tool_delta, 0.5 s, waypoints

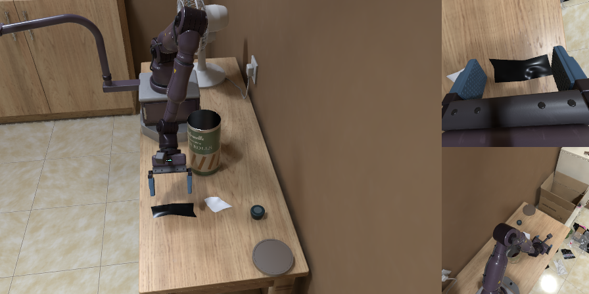R -130 849 758, 7 72 -69, -99 0 -11, 94. Camera 941, 1 67 74, 100 -2 0

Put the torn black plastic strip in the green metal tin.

R490501512500500500484
